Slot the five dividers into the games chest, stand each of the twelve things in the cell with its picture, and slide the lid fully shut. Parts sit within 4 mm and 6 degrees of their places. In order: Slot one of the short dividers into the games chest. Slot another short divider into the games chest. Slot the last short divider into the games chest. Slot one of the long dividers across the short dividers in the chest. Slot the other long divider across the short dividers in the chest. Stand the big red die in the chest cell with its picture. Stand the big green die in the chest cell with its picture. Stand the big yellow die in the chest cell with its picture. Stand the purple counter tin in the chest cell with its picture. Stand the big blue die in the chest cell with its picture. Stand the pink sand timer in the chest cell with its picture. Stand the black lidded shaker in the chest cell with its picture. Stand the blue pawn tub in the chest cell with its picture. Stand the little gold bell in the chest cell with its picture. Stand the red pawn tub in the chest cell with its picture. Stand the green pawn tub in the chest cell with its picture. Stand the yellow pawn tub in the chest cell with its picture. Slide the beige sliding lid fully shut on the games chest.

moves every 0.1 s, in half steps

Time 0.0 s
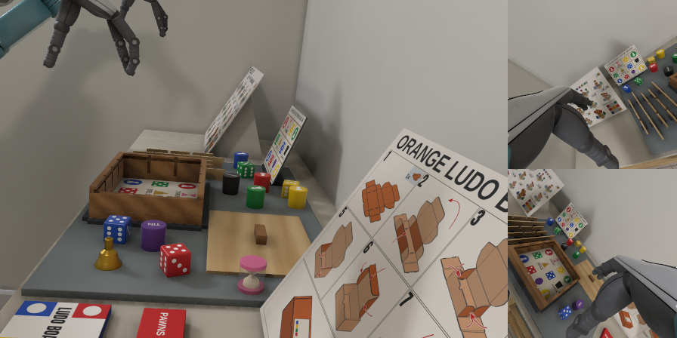C515 R438515436500600500593500536096t515488623i521606624m504606625e382512382 L424500569500600500407500464096t515512623i521394624m504394625e353484605

hold
B503497497
B510489488
B519478477
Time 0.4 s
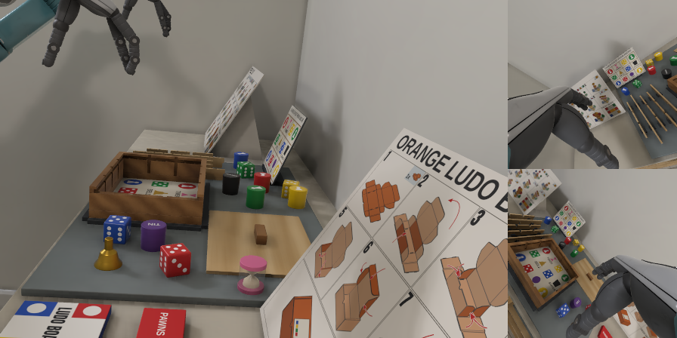C515 R440514431500600500594500534096t515488623i521606624m504606625e382512380 L429499565500600500406500466096t515512623i521394624m504394625e357484603

B527468466
B533460458
B537456454
B538454452
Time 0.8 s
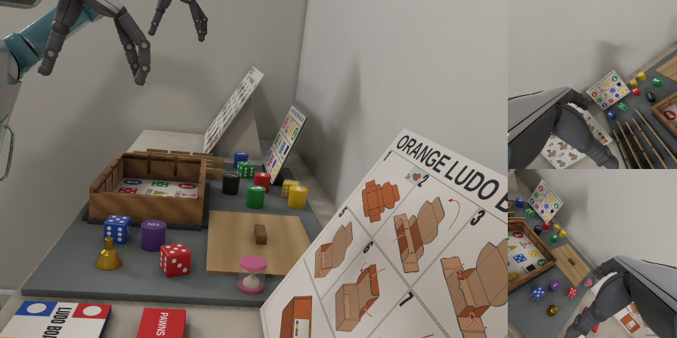C515 R451515402500600500598500521096t515488623i521606624m504606625e386512361 L457500535500600500402500479096t515512623i521394624m504394625e388484585

B537456454
B533461459
B526469467
B518478476
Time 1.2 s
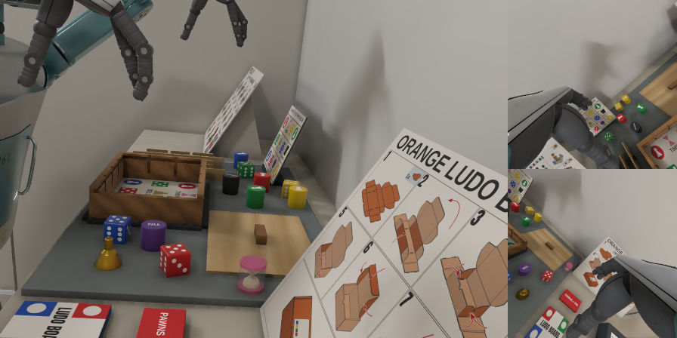C515 R457515375500600500600500510096t515488623i521606624m504606625e388512340 L479500506500600500400500490096t515512623i521394624m504394625e418484562

B509489488
hold
hold
hold
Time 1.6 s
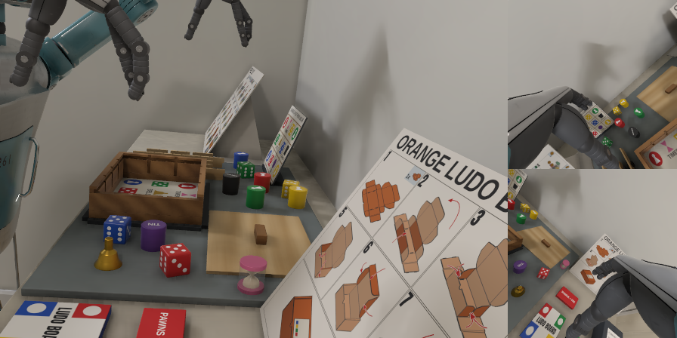C515 R457514373500600500600500509096t515488623i521606624m504606625e388512336 L480500504500600500400500491096t515512623i521394624m504394625e422484558

hold
hold
hold
hold
L499502502500502500500m500501500
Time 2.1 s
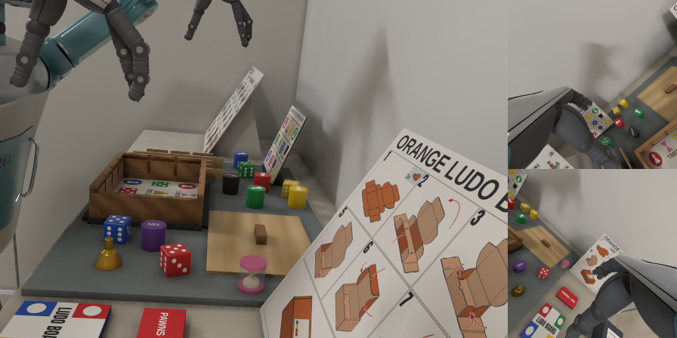C515 R457515372500600500600500509096t515488623i521606624m504606625e388512337 L481500504500600500400500492096t515512623i521394624m504394625e422484558

L491516511500518500500t500494501i500506501m500506500
L483532522500536500500t500489501i500511501m500512500
L477546533500550500500t500489501i500512501m500512500
L474552536500556500500t500488500i500512500m500512500
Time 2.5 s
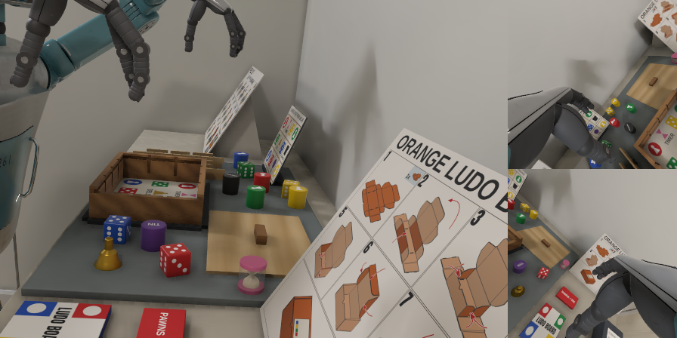C515 R457515372500600500600500509096t515488623i521606624m504606625e388512337 L477507509500600500402500519080t515501624i521406626m504406625e421490568

L474552536500558500500t500488500i500511500m500512500
L473552534499560502500t500488500i500511500m500512500e479560565
L471552536499560502500t500488500i500511500m500512500e476560560
L473554537500560500500t500489500i500511500m500512500e477560551
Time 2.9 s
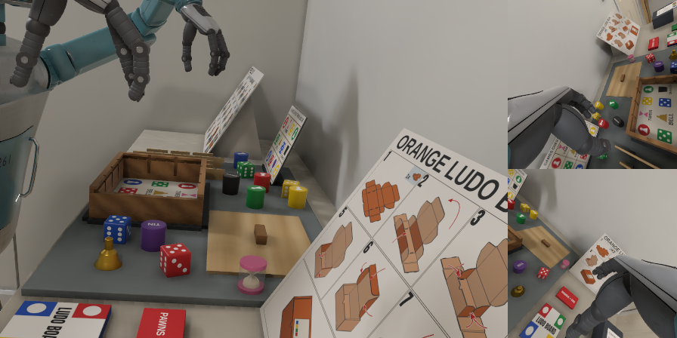C515 R457514372500600500600500509096t515488623i521606624m504606625e388512336 L471518516501600500419501558051t515487624i521420626m504420625e417503582

L473554537502560501500t500490500i500512500m500512500e479556542
L474554536502560501500t500491500i500513500m500512500e481552533
L474552536500558500500t500491500i500513500m500512500e483548528
L473552537500558500500t500490500i500506500m500505500e484544523
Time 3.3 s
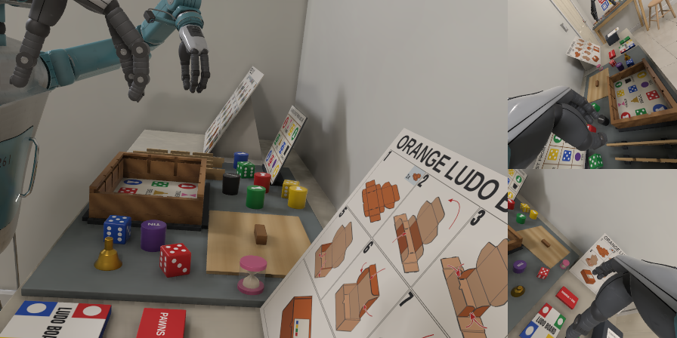C515 R457515372500600500600500509096t515488623i521606624m504606625e388512336 L466529524501600500450501587025t515476625i521436626m504435626e413514590

L473554537502560501500t500490500i500505500m500506500e485538519
L473552534502558501500t500494498i500507498m500503499
L478544528500550500500t500499500i500502500m500502500
L483534522499538502500t500498499i500502499m500501499
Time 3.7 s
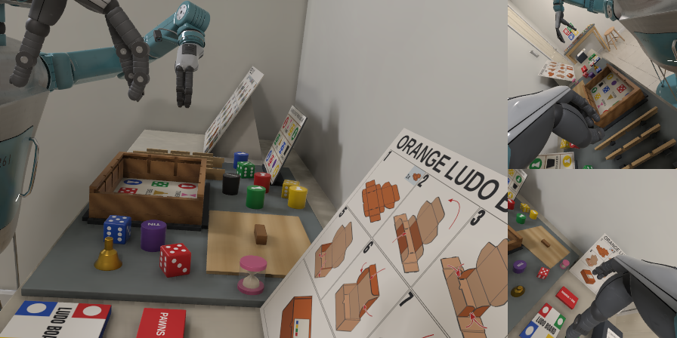C515 R457514372500600500600500509096t515488623i521606624m504606625e388512336 L460539530501600499486501599014t515469624i521440625m504438625e410522594

L492518514500522500500t501487497i500507498m500504499
Lt500500501i500499500m500501500
L500500500t500499500i500501500m500501500
Lt499505502i500495502m500498501
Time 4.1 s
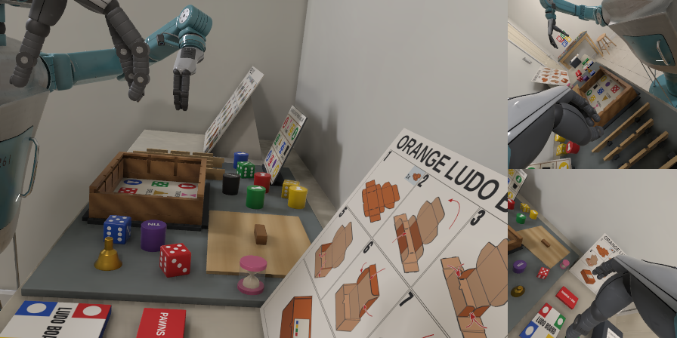C515 R457515372500600500600500509096t515488623i521606624m504606625e388512336 L460541531501600500492500600009t515465624i521442625m504440625e410523594

Li500497501
hold
R500502500
R500504497
R500508497e497508498
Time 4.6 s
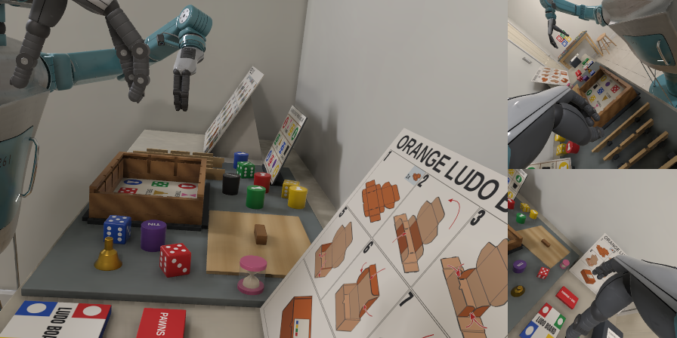C515 R457515372500600500600500509096t515488623i521606624m504606625e388513336 L460541531501600500492500600013t515467625i521439626m504439625e410523594

R501512496503500500500e494508498
R501516496e492512497
R502518497503500500500e495514496
R504522498504500501500e498518496
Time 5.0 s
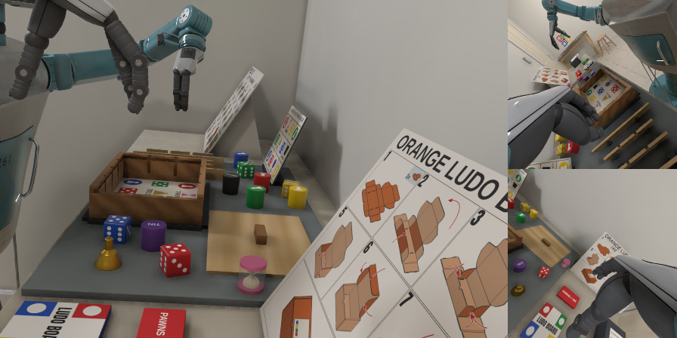C515 R457518371500600502600500509096t515488623i521606624m504606625e387515336 L460541531501600500492500600013t515467625i521439626m504439625e410523594

R504524501504498501500e498520496
R505526504504496501500e498520496
R505528507504496501500e501522496
R507530511506494499500e505526497
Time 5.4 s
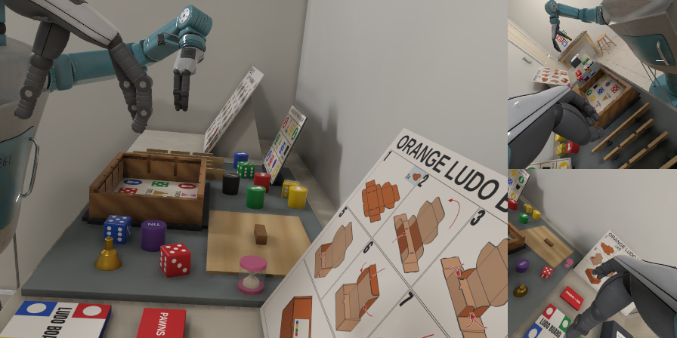C515 R458523372499600505599500510096t515488623i521606624m504606625e387519335 L460540531501600500492500600013t515467625i521439626m504439625e410523594

R510532516504492498500e505526497
R511532522503492500500e510522497
R510530526502490501500e517520498
R510528529503488500500e520516498
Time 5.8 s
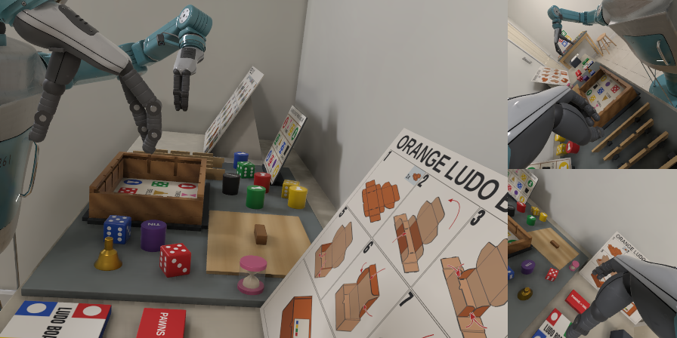C515 R460530377499600507599499517096t515488623i521606624m504606625e389524334 L460541531501600500492500600013t515467625i521439626m504439625e410523594

R512526533501488498500
R510524536500488500500
R509522537500486500500
R509520537498486499500
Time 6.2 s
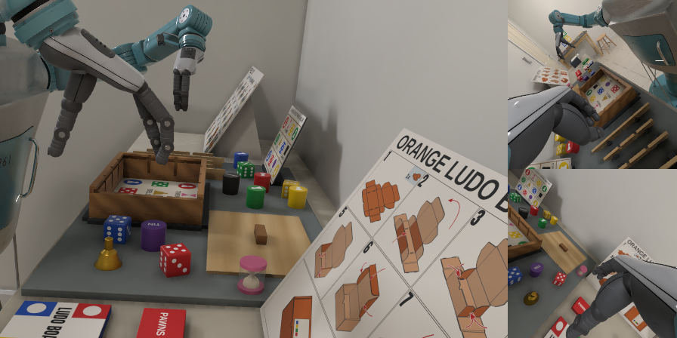C515 R462535384499600508597499526096t515488623i521606624m504606625e393527335 L460541531501600500492500600013t515467625i521439626m504439625e410523594

R508518535496486499500e525506504
R507516533496488499500
R504512531496490499500
R502512527496490499500
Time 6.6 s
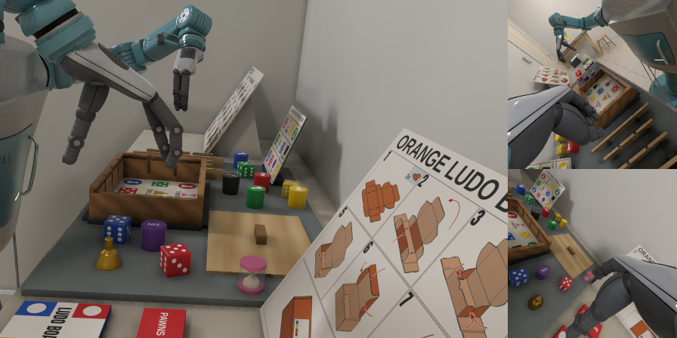C515 R464538391499600504594499534096t515488623i521606624m504606625e399529336 L460541531501600500492500600013t515467625i521439626m504439625e410523594

R501510524496490499500
R501508518496492499500
R500506516496494499500
R500504513497494500500
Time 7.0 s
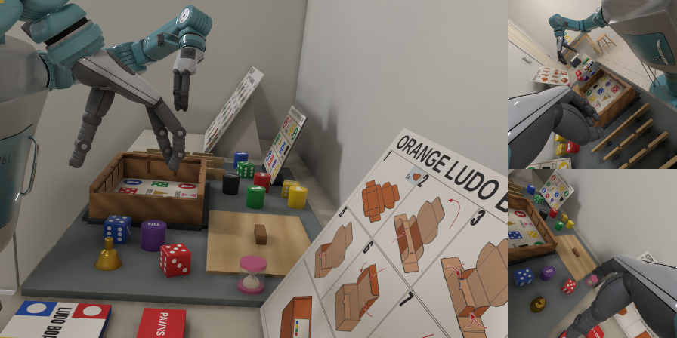C515 R464540395500600501592500540096t515488623i521606624m504606625e403530337 L460541531501600500492500600013t515467625i521439626m504439625e410523594

R501504508498496499500e498488499
Re487476494
R499500502
R499500502500500500500
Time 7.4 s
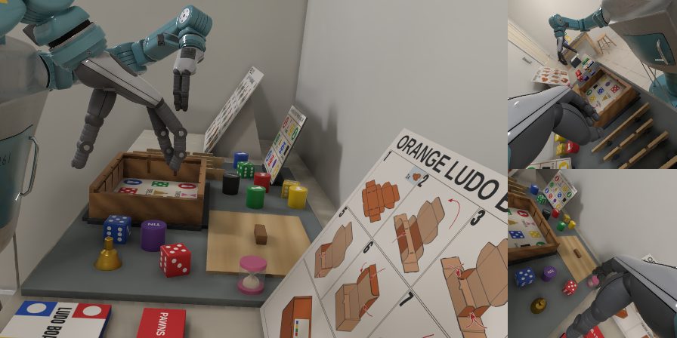C515 R464541396500600500591500542096t515488623i521606624m504606625e402528337 L460541531501600500492500600013t515467625i521439626m504439625e410523594

Re498490499
hold
hold
L499528502
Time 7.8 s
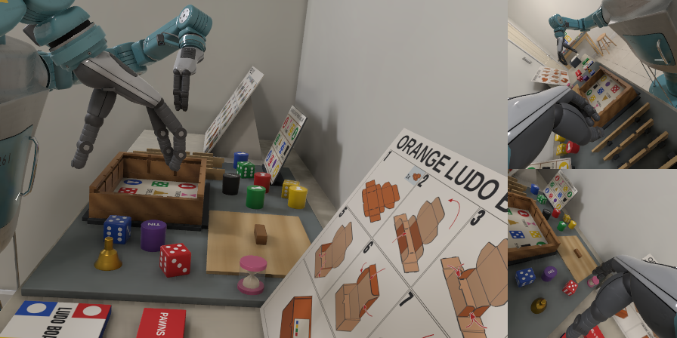C515 R464541396500600500591500542096t515488623i521606624m504606625e402527337 L460541531501600500492500600013t515467625i521439626m504439625e410523594

L498558503
L496578505500498503500
L498584503
L496584502
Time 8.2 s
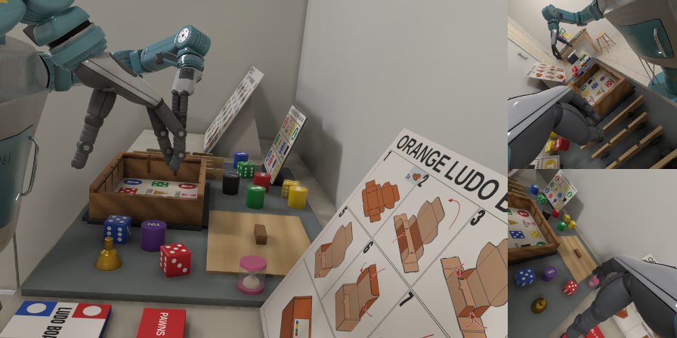C515 R464541396500600500591500542096t515488623i521606624m504606625e402527337 L459555532499600500491500600013t515467625i521439626m504439625e407529596

L496578502
L498562503e488514506
L499544502
L500528500
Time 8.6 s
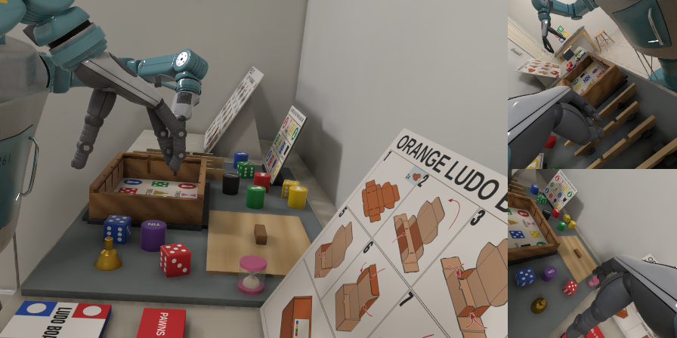C515 R464541396500600500591500542096t515488623i521606624m504606625e402527337 L459568532499600500491500600013t515467625i521439626m504439625e404533598

L500518500
L500508500
hold
hold
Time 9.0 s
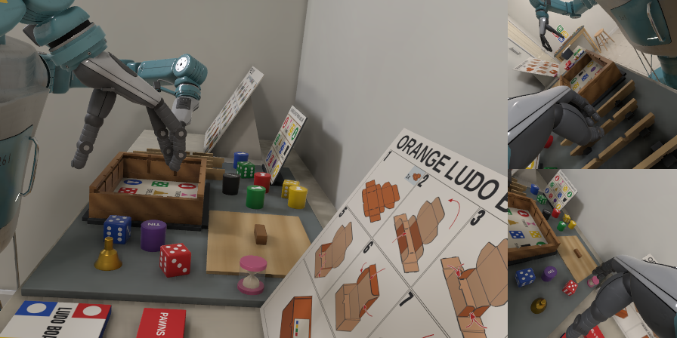C515 R464541396500600500591500542096t515488623i521606624m504606625e402527337 L458571532499600500491500600013t515467625i521439626m504439625e403534598

L500500500
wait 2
L503508500
L503516500
L503522500498498499500
L501524498
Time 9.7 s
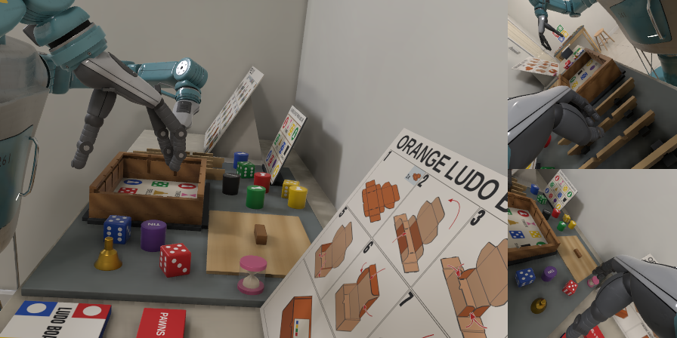C515 R464541396500600500591500542096t515488623i521606624m504606625e402527337 L459574532500600500491500600013t515467625i521439626m504439625e403535598

L500522500500500500500
L500518500
hold
hold
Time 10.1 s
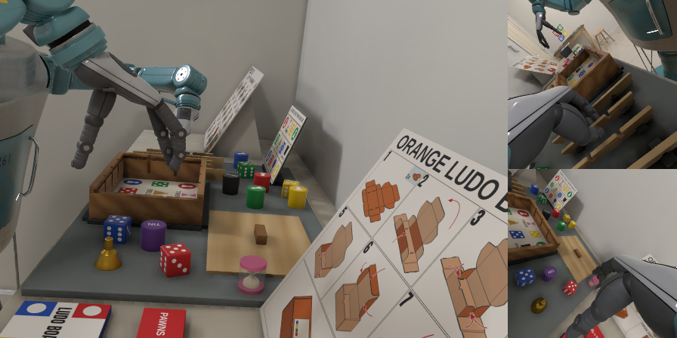C515 R464541396500600500591500542096t515488623i521606624m504606625e402527337 L459577532500600500491500600013t515467625i521439626m504439625e403536598

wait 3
Lt500494500i500506500m500505500
hold
Lt500494500i500506500m500505500
Lt500494500i500506500m500505500
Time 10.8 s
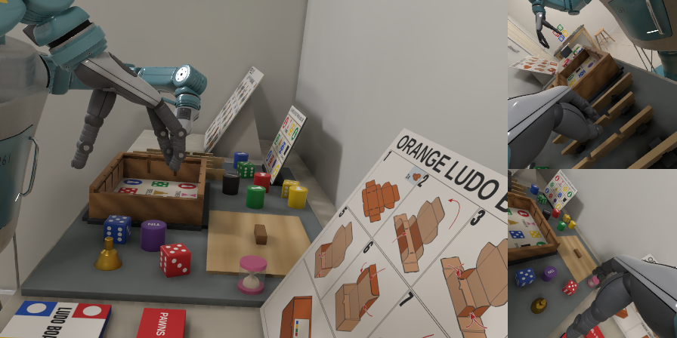C515 R464541396500600500591500542096t515488623i521606624m504606625e402527337 L459577532500600500491500600004t515463625i521444626m504443626e403536598

Lt500497499i500503499m500501499
Lt501491496i499507497m500503498
Lt502485494i499510495m500504497
Lt502483493i499511495m500505497
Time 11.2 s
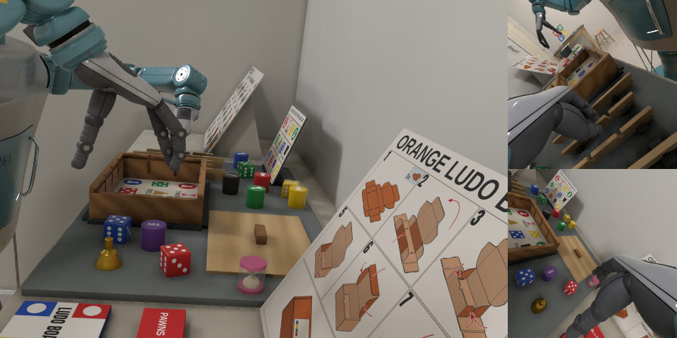C515 R464541396500600500591500542096t515488623i521606624m504606625e402527337 L459577532500600500491500600002t515461624i521445626m504444625e403536598

Lm500505498
Lt503484494
Li499509497
hold
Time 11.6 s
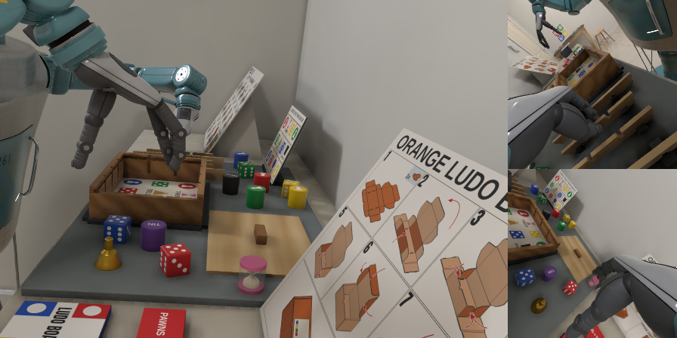C515 R464541396500600500591500542096t515488623i521606624m504606625e402527337 L459577532500600500491500600001t515460624i521445626m504444625e403536598

hold
Lm501506497
hold
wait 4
L500480500
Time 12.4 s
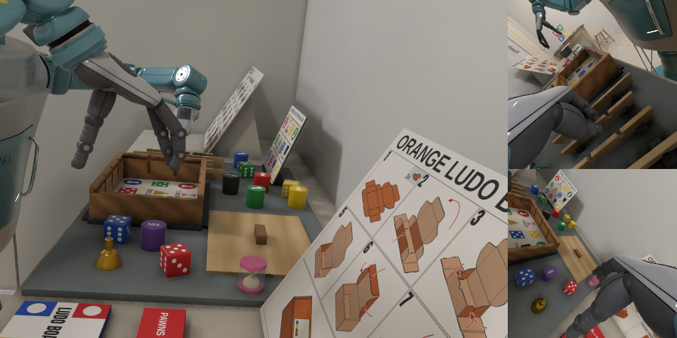C515 R464541396500600500591500542096t515488623i521606624m504606625e402527337 L459577532500600500491500600001t515460624i521445626m505444625e403536598

L500456500
L499438494
L499432482
L500436452e534474483
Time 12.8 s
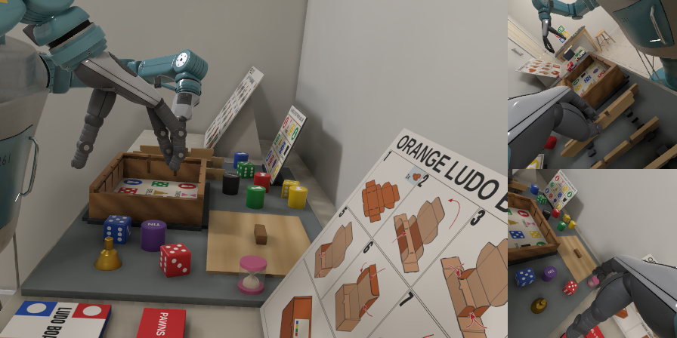C515 R464541396500600500591500542096t515488623i521606624m504606625e402527337 L459566531500600500491500600001t516460624i521444626m505444625e405533597

L499444420500502500500e551472471
L500460400e562476460
L501474393500502500500e564480454
L499486389500502500500
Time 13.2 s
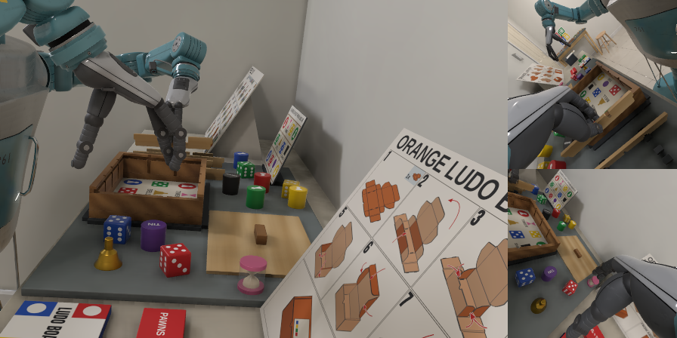C515 R464541396500600500591500541096t515488623i521606624m504606625e402527337 L459557512500600500492500600001t516460624i521444626m505444625e417527589

L500492388
L500494390498502499500
L499496392498502499500
L499498395498502499500e554482425
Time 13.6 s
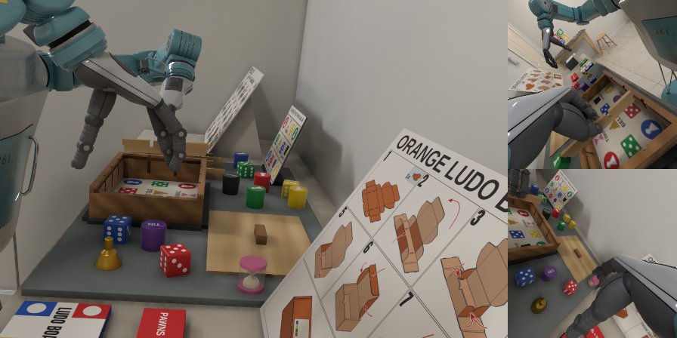C515 R464541396500600500591500541096t515488623i521606624m504606625e402527337 L459555489500600500494500600001t516460624i521444626m505444625e431525575

L501498396e549480422
L500500400498502499500e543484424
L499504408
L499510430500502500500
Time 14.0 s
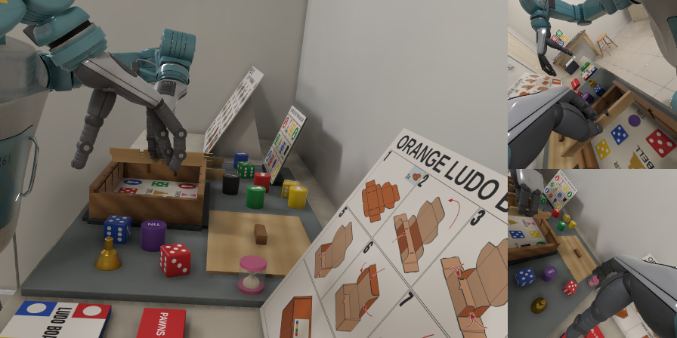C515 R464541396500600500591500542096t515488623i521606624m504606625e402527337 L459556468500600500495500600001t516460624i521444626m505444625e440522559

L500516454
L501518480
L499516494
L500510500498500499500
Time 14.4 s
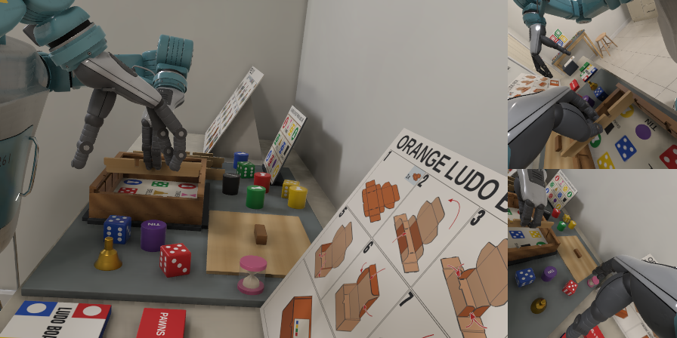C515 R464541396500600500591500542096t515488623i521606624m504606625e402527337 L459559462500600500495500600001t516460624i521444626m505444625e442523554

hold
hold
hold
hold
L502516501492500504500
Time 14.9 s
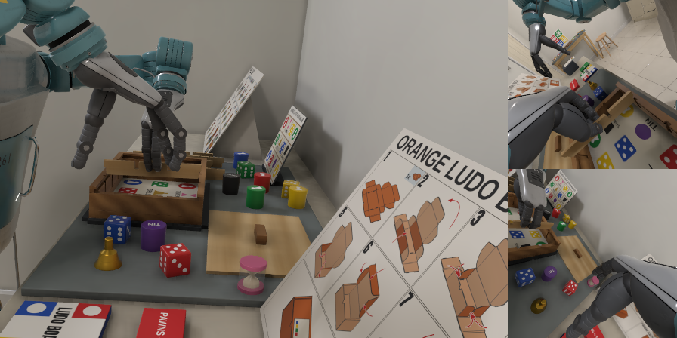C515 R464541396500600500591500542096t515488623i521606624m504606625e402527337 L459560462500600499496501600001t516460624i521444626m505444625e442523554

L500530503486502504500
L502526504489502504500
L502512501
L500504500
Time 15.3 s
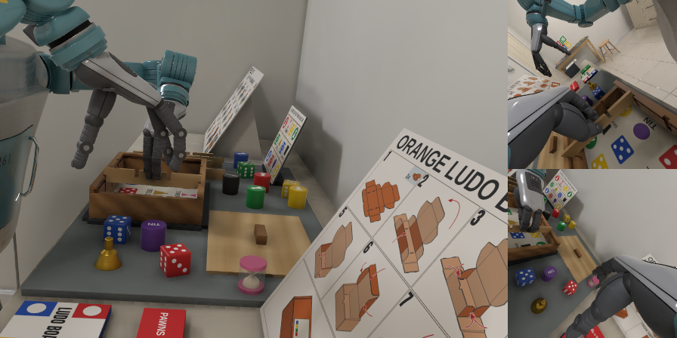C515 R464541396500600500591500541096t515488623i521606624m504606625e402527337 L459564462498600493496507600001t516460624i521444626m505444625e442529557

L499504502
hold
L499502502
L500502500
L501502498
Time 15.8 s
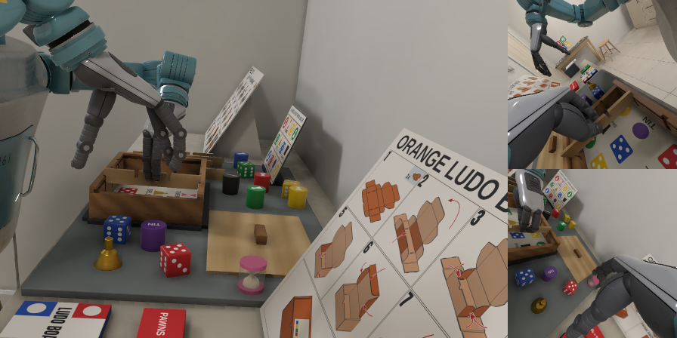C515 R464541396500600500591500542096t515488623i521606624m504606625e402527337 L459564462498600493496507600001t516460624i521444626m505444625e442529557

L501504496
hold
hold
L500500497
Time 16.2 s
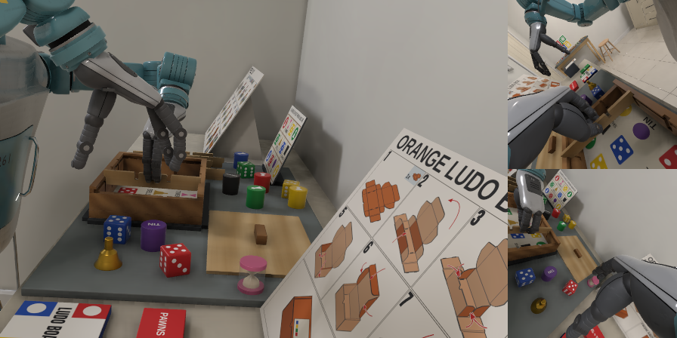C515 R464541396500600500591500542096t515488623i521606624m504606625e402527337 L459565462498600493496507600001t516460624i521444626m505444625e442530557

L500500500
L499502502
L499504502
L500504503
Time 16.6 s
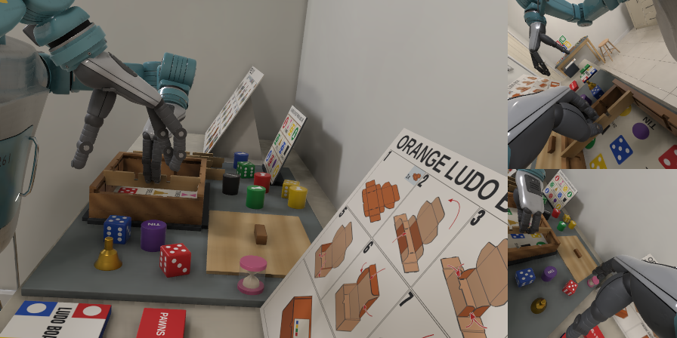C515 R464541396500600500591500542096t515488623i521606624m504606625e402527337 L459565462498600493496507600001t516460624i521444626m505444625e442530557

L502504501
L500504500
hold
hold
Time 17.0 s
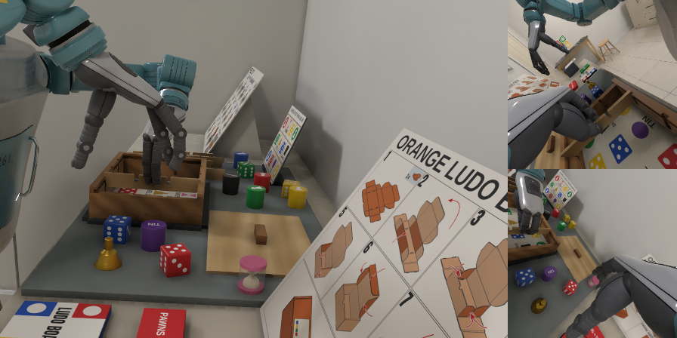C515 R464541396500600500591500542096t515488623i521606624m504606625e402527337 L459566462498600493496507600001t516460624i521444626m505444625e442530557

L500500500
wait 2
L500504500494500501500
L499506502492500501500
L499506502
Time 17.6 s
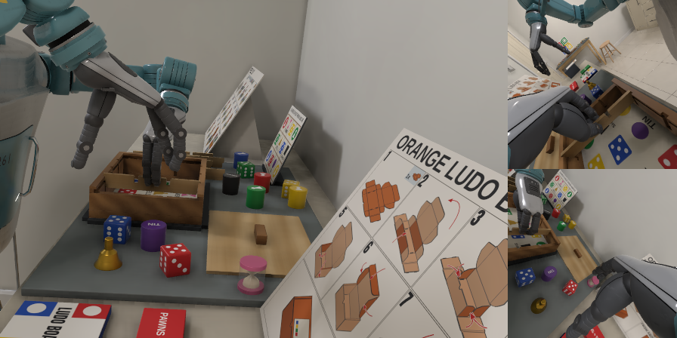C515 R464541396500600500591500542096t515488623i521606624m504606625e402527337 L459567462497599490496510599001t516460624i521444626m505444625e441532558

L501504498
L501504498
L500504503
L499506502e498496506
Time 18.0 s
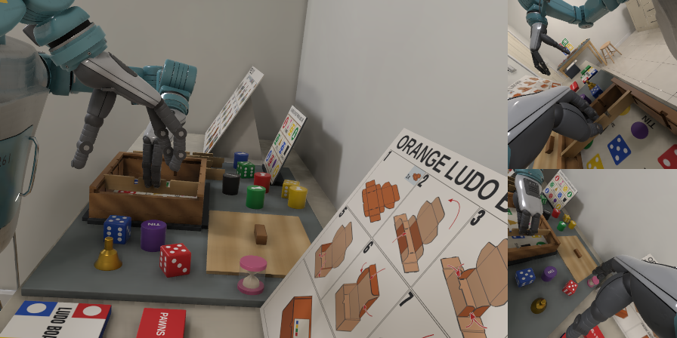C515 R464541396500600500591500542096t515488623i521606624m504606625e402527337 L459568462497599489496510599001t516460624i521444626m505444625e441533559

L500508500
L501516498
L501526498
L500530500
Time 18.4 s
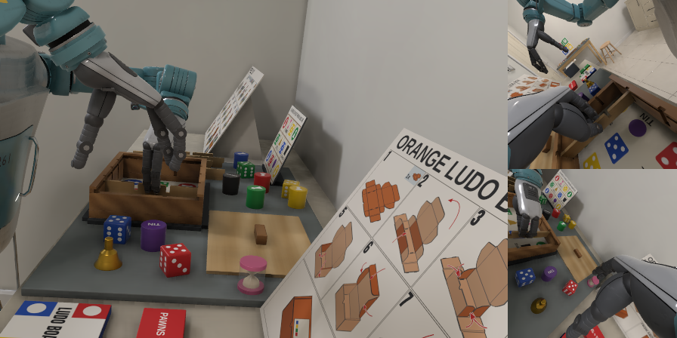C515 R464541396500600500591500542096t515488623i521606624m504606625e402527337 L459571462497599489496510599001t516460624i521444626m505444625e441534559

L499526502
L500520500
L500514500498500499500
hold
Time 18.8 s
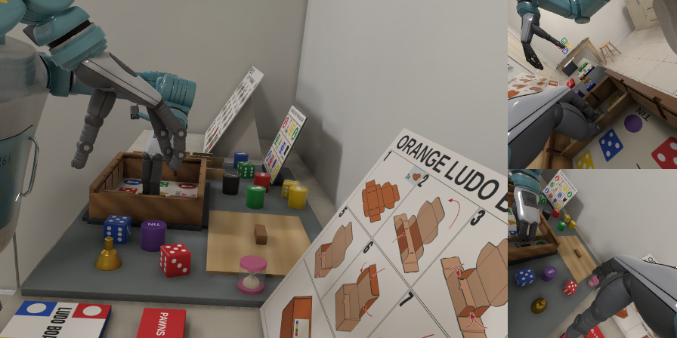C515 R464541396500600500591500542096t515488623i521606624m504606625e402527337 L459575462497599489496511599001t516460624i521444626m505444625e441536559

hold
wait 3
L500502500t501492498i500505499m500503499
L500500500t500501500i500501500m500501500
Li500499500m500499500
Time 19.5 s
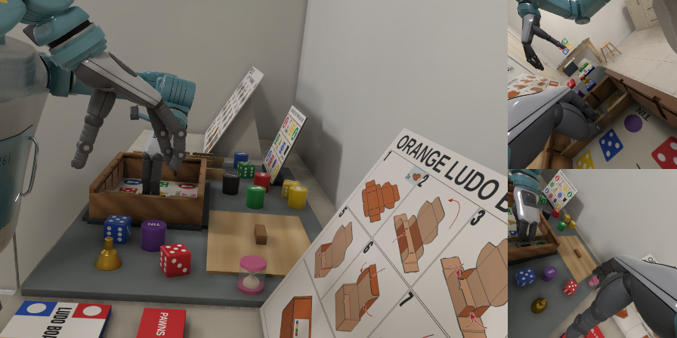C515 R464541396500600500591500542096t515488623i521606624m504606625e402527337 L459575462498599489496511599003t516462624i521443627m505444625e441536559

Lt500501500i500498500m500498500
Lt500501500m500497500
Lt500502500i500497500m500497500
Lt500504500i500497500m500497500
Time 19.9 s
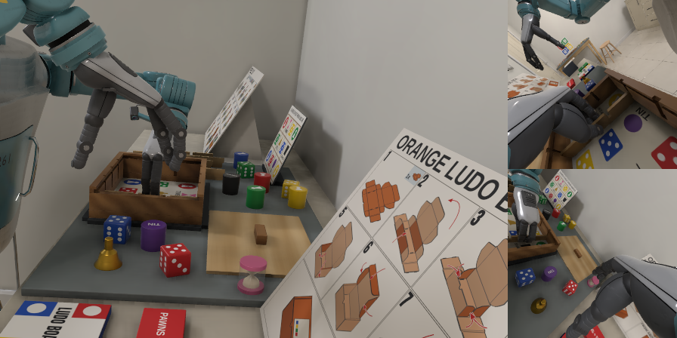C515 R464541396500600500591500542096t515488623i521606624m504606625e402527337 L459575462498599489496511599007t516463624i521441626m504441625e441537559

L500496500i500496499m500499500
L500478500t500503500i500498499m500499500
L500458503i500500499
L499444520
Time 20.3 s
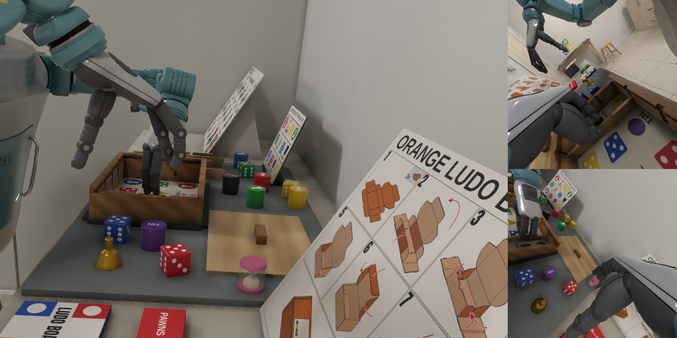C515 R464541396500600500591500542096t515488623i521606624m504606625e402527337 L459570462498599489496511599012t516466624i521439625m504439625e441535559

L499438543503500500500
L498450573504498501500e473470553
L499464594504498501500e461478569
L501480605504498498500e452492574
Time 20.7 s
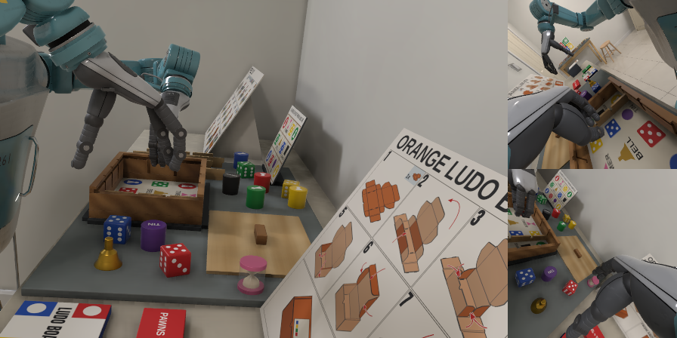C515 R464541396500600500591500542096t515488623i521606624m504606625e402527337 L459560478498600491495509599012t516467624i521439625m504439625e436529569

L499488607506498499500e447500573
L498496608e444504568
L499498607504498501500e442506564
L499500607506498499500e440504557
